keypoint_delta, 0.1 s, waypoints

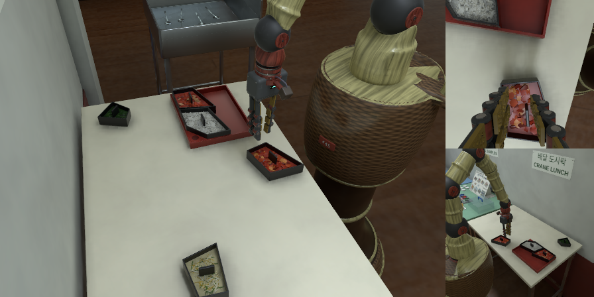R 110 632 788, -1 100 1, 86 1 51, 29. Base. Camera 745, 0 67 74, 100 0 0

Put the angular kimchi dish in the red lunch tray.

R523509473505500502499500493 B500500500
